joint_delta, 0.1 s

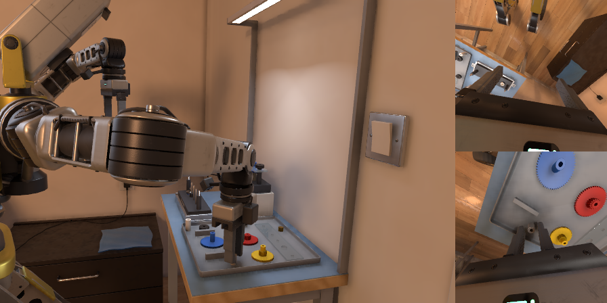R joints 113 79 -123 114 -90 79 -81, 367 -374 827, 0 0 -100, 91 42 0, 26. L joints 129 44 -90 121 -52 98 -100, 292 137 1064, 0 0 -100, 0 100 0, 110. Torso joints 322. Base. Camera -40 -886 1168, 59 79 -18, 80 -59 3

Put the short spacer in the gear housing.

R500500500500500500500474 B500500500
